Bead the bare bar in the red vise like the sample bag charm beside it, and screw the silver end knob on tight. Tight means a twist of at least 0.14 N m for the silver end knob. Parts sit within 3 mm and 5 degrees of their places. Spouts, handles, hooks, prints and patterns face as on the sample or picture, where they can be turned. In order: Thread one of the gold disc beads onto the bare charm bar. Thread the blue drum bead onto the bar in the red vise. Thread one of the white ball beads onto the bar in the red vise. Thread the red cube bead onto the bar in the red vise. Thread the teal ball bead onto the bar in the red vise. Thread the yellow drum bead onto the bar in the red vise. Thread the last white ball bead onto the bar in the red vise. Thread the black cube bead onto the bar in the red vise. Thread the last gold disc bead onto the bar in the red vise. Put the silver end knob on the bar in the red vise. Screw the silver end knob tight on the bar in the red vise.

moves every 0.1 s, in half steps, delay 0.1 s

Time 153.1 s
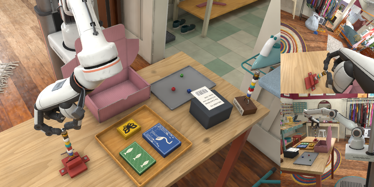C543 R443647374500600500403500523000t513555654i537575657m509562608r486558596l469556586e446584470

Rt510506496i494493495
Rt511507496
Rt511508495i495492494
Rt510509495i496491495
hold
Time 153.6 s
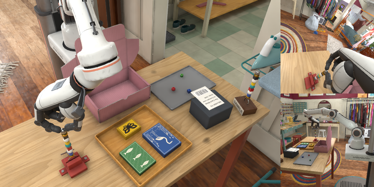C543 R443647375500600500403500523000t520551655i530579657m509562608r486558596l469556586e446584470

Rt507510495
Rt503497499i499502500
Rt503494499i499505500
Rt502494500i500506500
Rt496497500i504503500
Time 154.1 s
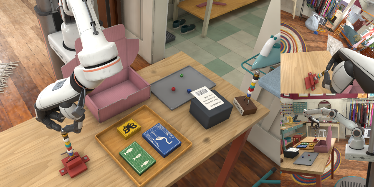C543 R443647374500600500403500523002t525549654i526581657m509563608r486558596l469556586e446584470

Rt489501500i509499500
Rt486505500i512495500
Rt489507500i509494500
Rt496508500i503493499
Rt504510498i496491497
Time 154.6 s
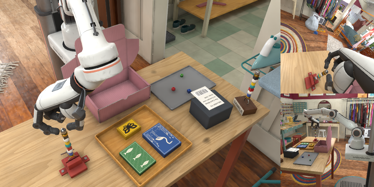C543 R443647374500600500403500523001t512549654i538581657m509563608r486558596l469556586e446584470

Rt509511497i494489495
Rt509507498i495492496
hold
Rt509505497i495493495
Rt510506496i495493495
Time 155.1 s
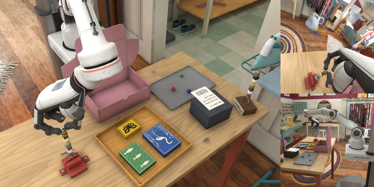C543 R443647374500600500403500523000t513555655i536577657m509563608r486558596l469556586e446584470

Rt510506496i494493495
Rt511507495
Rt510508495i495492495
Rt510509495
hold
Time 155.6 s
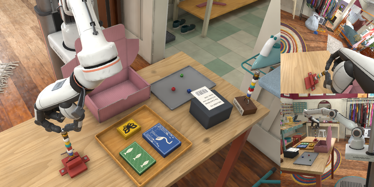C543 R443647375500600500403500523000t520551655i529579657m509563608r486558596l469556586e446584470

Rt504499499i499501500
Rt503496499i499504500
Rt502494500i499505500
Rt497495500i501504499
Rt491499500i507501500
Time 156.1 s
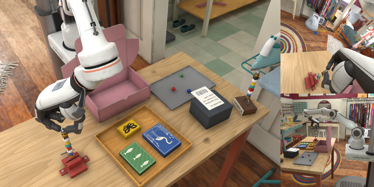C543 R443647374500600500403500523004t526547654i526583657m509563608r486558596l469556586e446584470

Rt487504500i512497500
Rt487507500i511494500
Rt494507499i506493499
Rt502509499i499492498
Rt507510497i494490496
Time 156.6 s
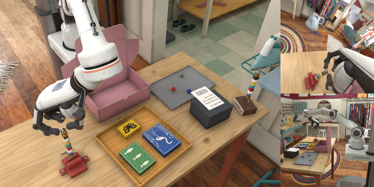C543 R443647374500600500403500523000t510551654i539579657m509563608r486558596l469556586e446584470

Rt508510498i493490496
Rt508506498i495492496
Ri496492496
Rt510506497i496492495
Rt510506496i494493495
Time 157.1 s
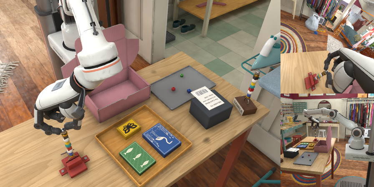C543 R443647374500600500403500523000t514554655i536577657m509563608r486558596l469556586e446584470

Rt511507495
Rt511508495i495492494
Rt509509495i496491495
Rt509509495
hold
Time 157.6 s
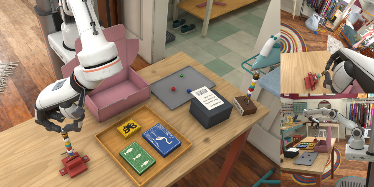C543 R443647375500600500403500523000t521551655i528579657m509563608r486558596l469556586e446584470

Rt503497499i499503500
Rt502494499i499506499
Rt500494499i500505499
Rt494497500i505503500
Rt488502500i510498500
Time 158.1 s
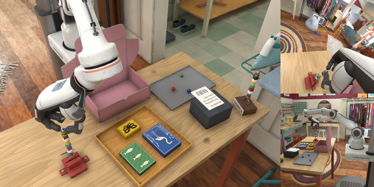C543 R443647374500600500403500523006t525546654i525584656m509563608r486558596l469556586e446584470

Rt486506500i512495500
Rt490507500i508493500
Rt499508500i502492499
Rt506510498i496490497
Rt509511497i494489495
